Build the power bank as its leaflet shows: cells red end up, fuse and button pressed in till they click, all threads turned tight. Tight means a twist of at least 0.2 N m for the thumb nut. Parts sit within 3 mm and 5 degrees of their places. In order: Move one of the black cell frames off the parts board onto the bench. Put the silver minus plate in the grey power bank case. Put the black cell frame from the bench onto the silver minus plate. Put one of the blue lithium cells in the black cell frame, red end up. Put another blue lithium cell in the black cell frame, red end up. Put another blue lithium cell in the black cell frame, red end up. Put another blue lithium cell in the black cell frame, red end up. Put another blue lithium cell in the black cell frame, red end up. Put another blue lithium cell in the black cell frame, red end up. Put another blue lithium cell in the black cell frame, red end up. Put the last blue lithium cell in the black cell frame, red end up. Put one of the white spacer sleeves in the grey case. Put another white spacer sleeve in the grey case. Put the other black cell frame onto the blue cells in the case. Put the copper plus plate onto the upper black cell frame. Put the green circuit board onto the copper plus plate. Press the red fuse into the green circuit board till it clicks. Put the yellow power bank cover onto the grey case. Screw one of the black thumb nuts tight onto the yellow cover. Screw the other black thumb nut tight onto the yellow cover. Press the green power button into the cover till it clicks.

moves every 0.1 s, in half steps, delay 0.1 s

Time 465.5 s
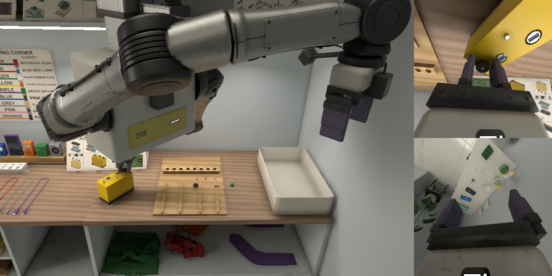C528 R561562371500600500570500571094e481532366 L407713559499600500402500483032e486646566

L500500500499386498500
L501498502500386500500
L500498500500386500500
L500500500500386500500e487476518
L500500500500384500500
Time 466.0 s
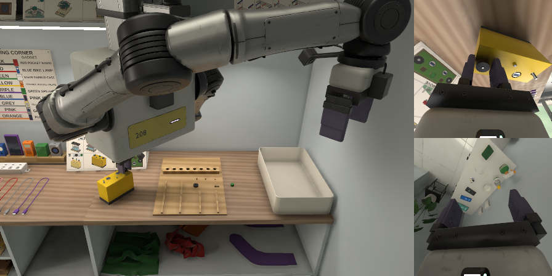C528 R561562371500600500570500571094e481532366 L407713559500600500465500406032e482638572

L500500500500386500500
L500498500500386500500
L498500501500386500500
L500500500500386500500e486478512
L500500500500386500500e488484508
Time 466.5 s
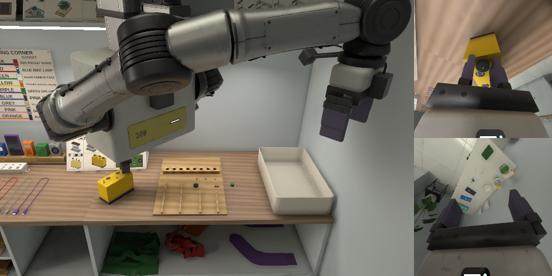C528 R561562371500600500570500571094e481532366 L407713559500600500563500422032e478631576

L499500498500386500500e495494503
L500498500500386500500e501504497
L500500500500390500500e502504499
L502500499500416500500
L500500500500446500500
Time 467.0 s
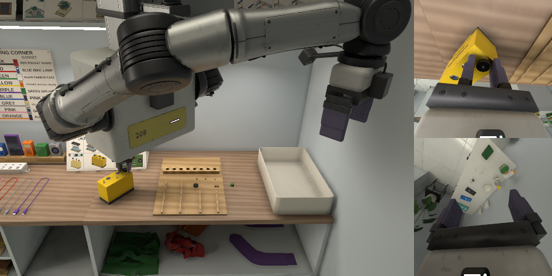C528 R561562371500600500570500571094e481532366 L407713559500600500599500511032e478630577

L498498501500474500500
hold
L500500500
L500500500500500500468
hold
hold
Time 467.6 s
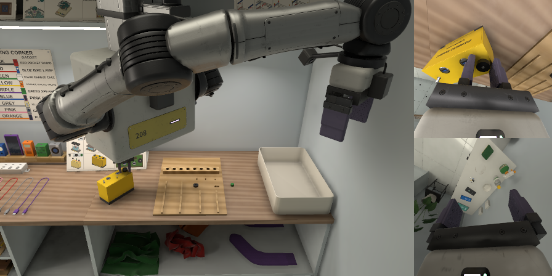C528 R561562371500600500570500571094e481532366 L407713559500600500596500528032e477629577

hold
hold
hold
hold
hold
L500500500500546500500
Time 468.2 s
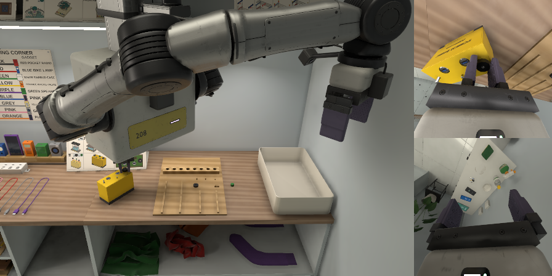C528 R561562371500600500570500571094e481532366 L407713559500600500596500528025e477629577

L500502500500592500500e516524487
L500502500500612500500
L500502500500612500500
L500504500500610500500e516530483
L500504500500610500500
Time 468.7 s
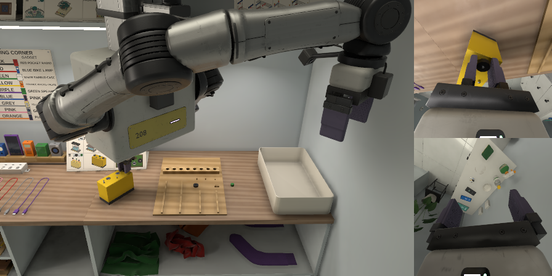C528 R561562371500600500570500571094e481532366 L407713559500600500581500441025e481636574

L500504500500612500500
L500506500500612500500
L500506500500612500500e514532475
L502508499500612500500
L502508499500612500500
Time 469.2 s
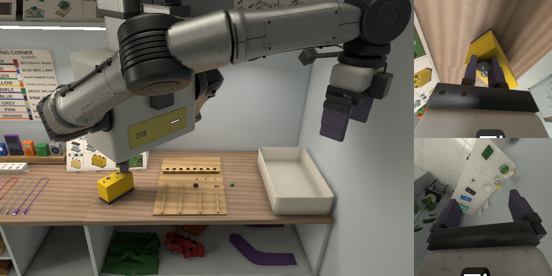C528 R561562371500600500570500571094e481532366 L407713559500600500493500400025e484643569

L502508499500612500500
L502508499500612500500e510532468
L502508499500606500500e510534466
L501508497500582500500
L501508497500554500500
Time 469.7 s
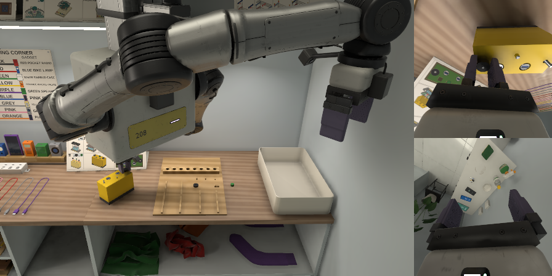C528 R561563371500600500570500571094e481532366 L407713559500600500416500447025e487650562

L501508497500540500500
L501508497500536500500
L501508497500536500500
L501508497500540500500
L501508497500566500500
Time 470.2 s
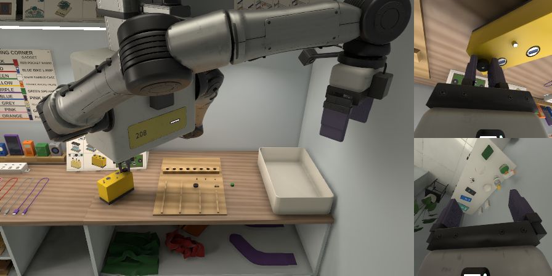C528 R561562371500600500570500571094e481532366 L407713559500600500402500480025e487652559

L501508497500588500500
L501508497500578500500e501510484
L501508497500554500500e499504494
L501508497500540500500e499504494
L501508497500538500500e501504497
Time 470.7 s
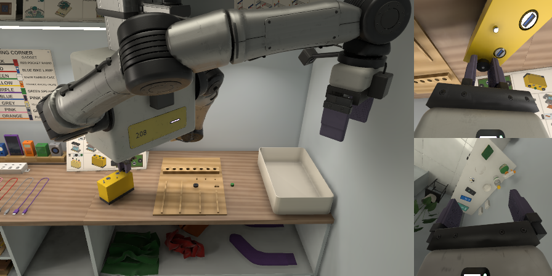C528 R561563371500600500570500571094e481532366 L407713559500600500408500538025e488655555

L499508498500536500500e499498503
L499508498500536500500
L499508498500536500500
L499508498500534500500e501502497
L499508498500522500500e499498503
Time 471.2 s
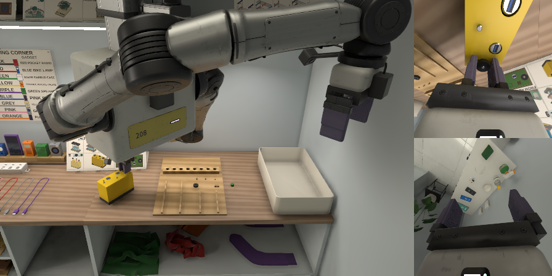C528 R561562371500600500570500571094e481532366 L407713559500600500425500566025e488655555

hold
L499508498500502500500
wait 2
L499506498
L499504498500498500510
L499504498500498500507
hold
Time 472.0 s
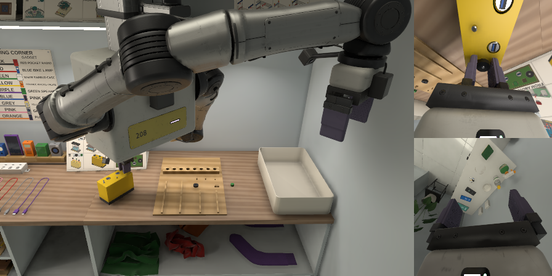C528 R561562371500600500570500571094e481532366 L407713559500600500428500570025e488655556

hold
hold
hold
L500500500500494500500
L500498500500464500500
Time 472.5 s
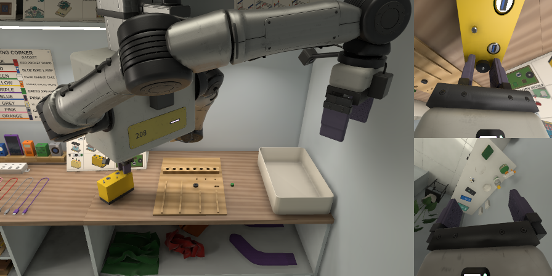C528 R561562371500600500570500571094e481532366 L407714559500600500428500569032e488655556

L500498500500432500500
L501498502500414500500
L500498500500414500500
L500498500500432500500
L500500500498454501500
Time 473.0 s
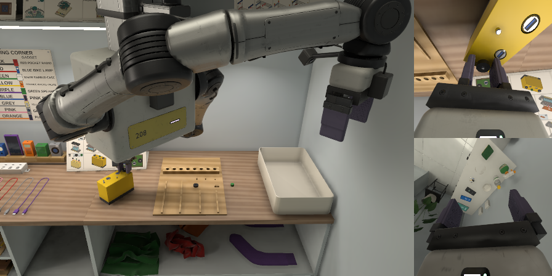C528 R561562371500600500570500571094e481532366 L407713559500600501401500513032e487649562

L500500500498476501500
L500500500
hold
L500500500500500500468
hold
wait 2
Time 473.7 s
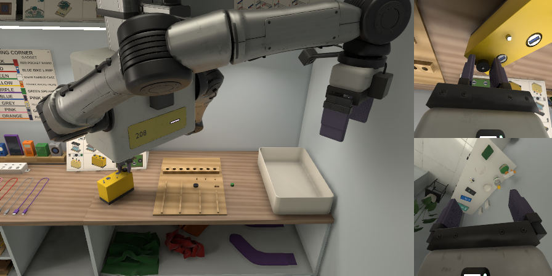C528 R561562371500600500570500571094e481532366 L407713559499600500400499497031e487648563

hold
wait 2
L500504500
L500506500499508498500
L500508500500538500500
L500508500500572500500
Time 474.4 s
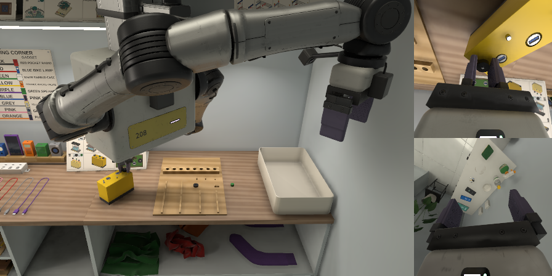C528 R561562371500600500570500571094e481532366 L407713559500600500400500502025e487649562

L500508500500592500500e505530466
L501506497500592500500
L501506497500574500500
L499506498500552500500
L499506498500528500500
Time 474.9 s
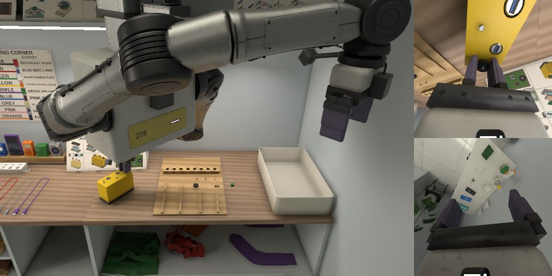C528 R561562371500600500570500571094e481532366 L407714559500600500424500566023e488655556

L499506498500512500500
hold
hold
L499504498
L499504498500502500510
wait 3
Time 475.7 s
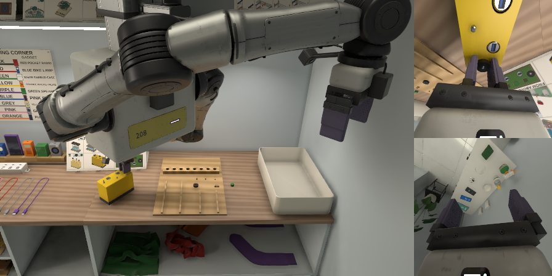C528 R561562371500600500570500571094e481532366 L407714559500600500429500571023e488655556

hold
L501500497500502500500
hold
L500500500
hold
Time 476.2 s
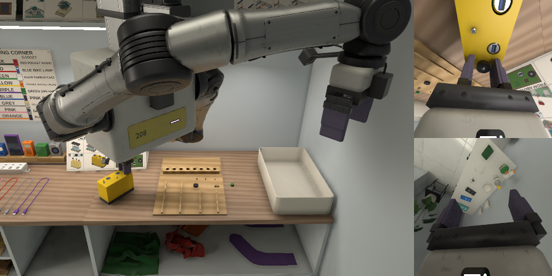C528 R561562371500600500570500571094e481532366 L407714559500600500430500572033e488655555

hold
hold
L500482500
L504464500500498500504
L530454502500484500500
L564458503500466500500
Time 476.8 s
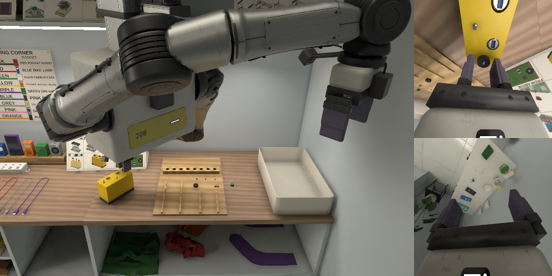C528 R561563371500600500570500571094e481532366 L409708559500600500427500569033e491654558

L596480503500450500500
L612504503499440498500
L618522502499436498500
L620530502499436498500
L621534503500434500500
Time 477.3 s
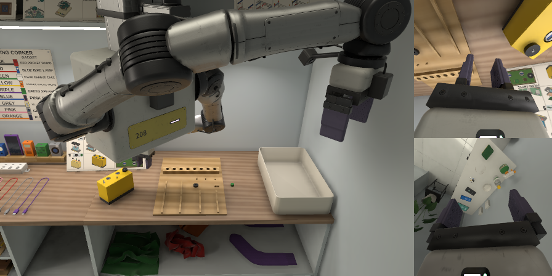C528 R561562371500600500570500571094e481532366 L437709559500600501403500523037e517645566

L619534504500436500500
L619534504499436498500
L618536502499436498500e581450505
L618540502498436501500e574450500
L618546502498436501500
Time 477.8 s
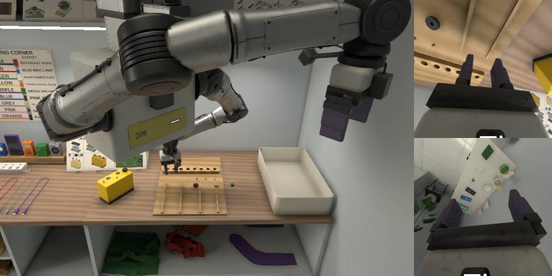C528 R561562371500600500570500571094e481532366 L468718560500600500406500465037e539632569

L612550503500440500500
L600550503500446500500
L575540502500458500500
L550528501500472500500
L523514502
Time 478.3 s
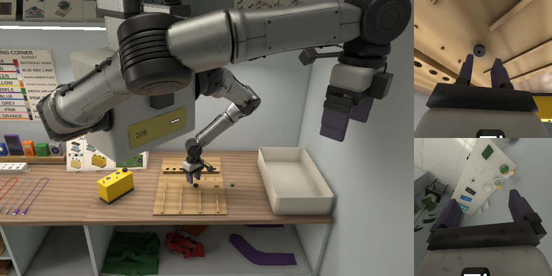C528 R561562371500600500570500571094e481531366 L491729561499600500430499429037e548624568

L507504501499496498500
hold
hold
L500514500
L498528501
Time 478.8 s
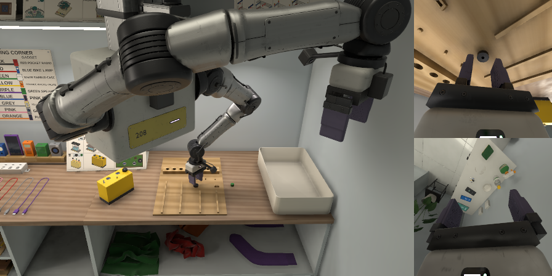C528 R561562371500600500570500571094e481531366 L492731561500600500431500427037e548625568

L497534499
L499528498
L500518500
L500510500
hold
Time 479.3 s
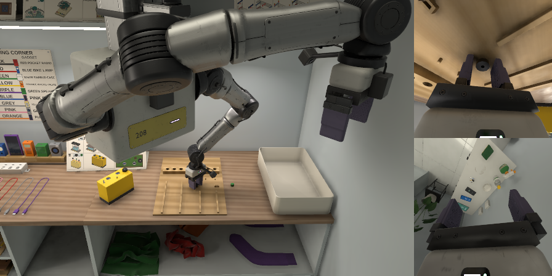C528 R561562371500600500570500571094e481531366 L492737561500600499431500428037e545629567

L500502500
L500500500501502502463
hold
L500500500500500500500
hold
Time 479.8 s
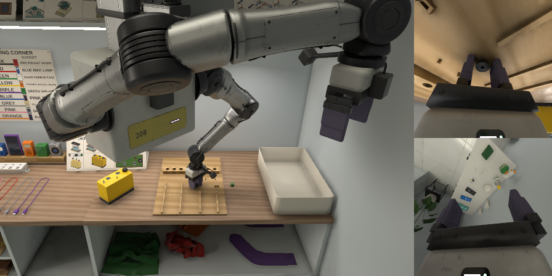C528 R561562371500600500570500571094e481531366 L492737561500600500431500428026e545629567

hold
hold
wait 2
L497480499
L490460498500496500500
L465446493502484499500
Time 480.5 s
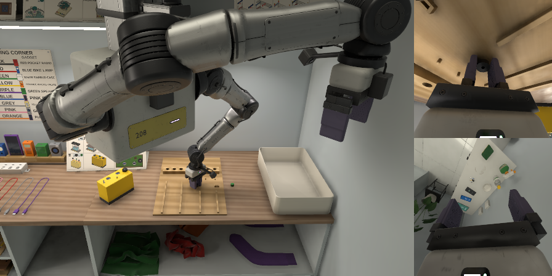C528 R561562371500600500570500571094e481531366 L491735560500600500431500428025e546627568

L433442483500470500500
L399446473500458500500
L384454472500450500500e439534513
L376462469500446500500e422542511
L374468468500446500500e408542509
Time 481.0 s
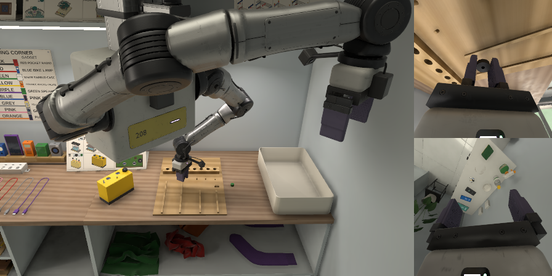C528 R561563371500600500570500571094e481532366 L470721555500600500459500409025e534632572

L372472469500446500500e396538508
L374474468500446500500e391534506
L374474468500444500500
L374472468500446500500
L374472468500446500500
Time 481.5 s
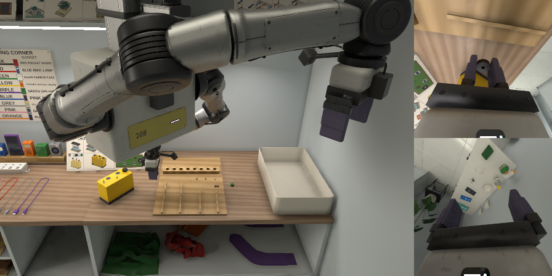C528 R561562371500600500570500571094e481532366 L436714547500600500508500400025e505639573

L374474468500446500500
L374476468500446500500
L375478467500446500500e379496474
L382486471500448500500
L397494474500454500500
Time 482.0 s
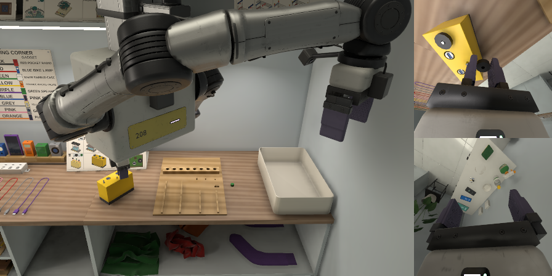C528 R561562371500600500570500571094e481532366 L403707539500600500555500416025e473639568

L423502481501466502500
L451508487501478502500
L479510495
L495504498
hold
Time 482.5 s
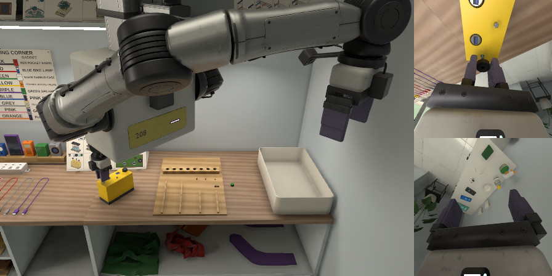C528 R561562371500600500570500571094e481532366 L388708535500600501572500431025e461637563

hold
hold
L499504503
L499510503
L500512500
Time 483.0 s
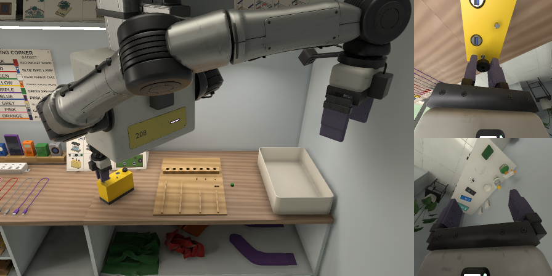C528 R561562371500600500570500571094e481532366 L388709535500600500572500430025e461638563

L500510500
L500506500
hold
hold
hold
L500504500
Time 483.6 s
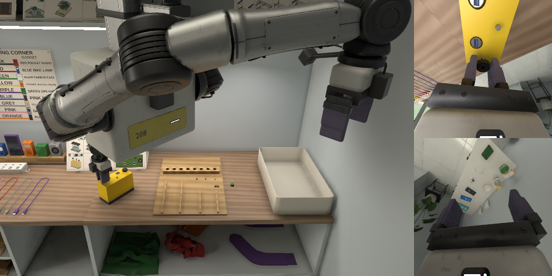C528 R561562371500600500570500571094e481532366 L388711535500600500572500430025e461638563

L500508500
L500512500
L500510500500508500500
L500506500500544500500
L501504502500584500500e516526483
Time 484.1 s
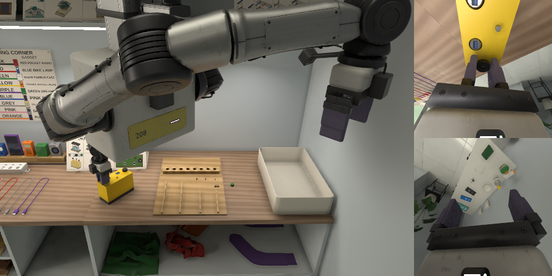C528 R561562371500600500570500571094e481532366 L388713535500600500563500422025e461640561

L500504500500604500500
L502504499500608500500
L502504499500608500500
L502504499500610500500
L502504499500610500500e519534470
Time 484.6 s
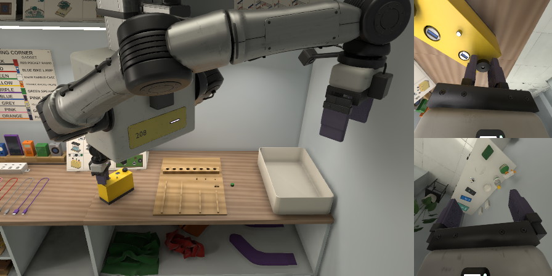C528 R561562371500600500570500571094e481532366 L388713535500600500473500404025e465647556

L502504499500610500500
L502504499500608500500
L502504499500608500500
L501504497500608500500
L501504497500610500500e511530456
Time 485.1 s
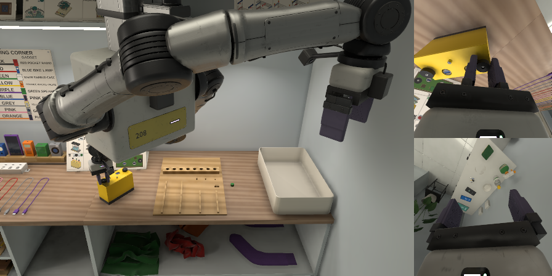C528 R561562371500600500570500571094e481532366 L388713535500600500405500469025e468654548

L499504498500610500500
L499504498500610500500
L499504498500610500500e505520466
L499504498500610500500e502514474
L499504498500608500500
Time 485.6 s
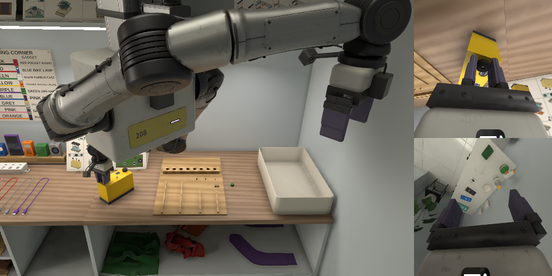C528 R561563371500600500570500571094e481532366 L388713535500600500421500562025e470660538

L499504498500604500500
L499504498500582500500
L499504498500554500500
L499504498500528500500
hold
